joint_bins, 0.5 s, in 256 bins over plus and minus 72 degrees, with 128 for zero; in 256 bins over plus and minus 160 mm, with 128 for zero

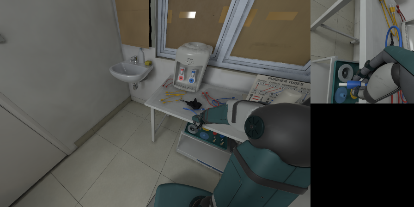R joints 2 11 129 8 -39, 516 -22 784, 3 -38 -92, 86 48 -17, 7, tips 12 33 124, 23 55 126, 4 54 125. Torso joints 437. Base. Camera 22 190 1397, 73 15 -66, 20 -98 0

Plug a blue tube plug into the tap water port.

136 122 96 185 155 0 128 128 128 128 128 128 128 128 128 128 128 128 128
